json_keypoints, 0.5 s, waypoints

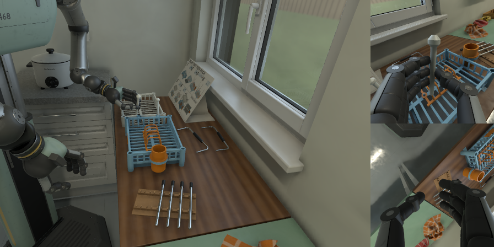R 421 -213 237, 10 46 -88, 1 88 47, 25, tips 0 -23 145, 23 21 146, 0 20 146, -23 21 146. L 330 308 205, 97 -2 -24, -8 -97 -24, 5, tips 0 12 145, 23 -11 146, 0 -11 146, -23 -9 147. Base. Camera 825 -588 689, -24 84 -49, 95 31 8
{"right": {"points": [408.2, -268.5, 342.7, 420.4, -233.0, 226.5, 420.7, -193.1, 247.6], "thumb": [0.0, -22.5, 145.2], "index": [23.0, 21.0, 146.3], "middle": [0.0, 20.3, 146.3], "ring": [-23.0, 20.7, 146.4]}, "left": {"points": [213.7, 310.1, 234.3, 329.0, 295.5, 201.8, 331.1, 319.9, 208.0], "thumb": [0.0, 12.3, 144.6], "index": [23.0, -11.3, 146.4], "middle": [0.0, -10.6, 146.4], "ring": [-23.0, -9.5, 146.7]}, "base": [0.0, 0.0, 0.000]}

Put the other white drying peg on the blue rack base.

{"right": {"points": [408.5, -268.1, 342.7, 420.7, -233.0, 226.3, 421.1, -192.3, 247.7], "thumb": [0.0, -23.7, 145.3], "index": [23.0, 21.4, 146.3], "middle": [0.0, 20.6, 146.4], "ring": [-23.0, 21.0, 146.5]}, "left": {"points": [161.1, 395.0, 193.9, 281.5, 395.4, 189.5, 279.7, 415.6, 190.5], "thumb": [0.0, 1.5, 140.3], "index": [23.0, -6.2, 144.4], "middle": [0.0, -5.3, 144.3], "ring": [-23.0, -3.2, 144.7]}, "base": [-0.1, 0.0, 0.000]}
